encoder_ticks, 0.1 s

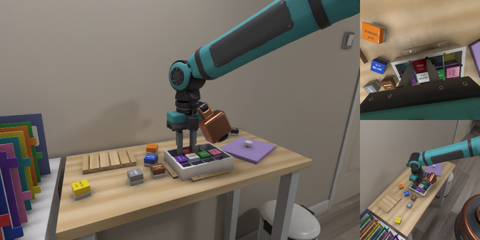R joints -14 10 105 0 65 -158, 706 159 38, 0 0 -100, -14 -99 0, 32. Camera 234 505 294, 80 -54 -27, -56 -83 1
1890,2161,3247,2046,2783,253,32

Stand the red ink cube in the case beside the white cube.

1891,2161,3247,2046,2784,252,45
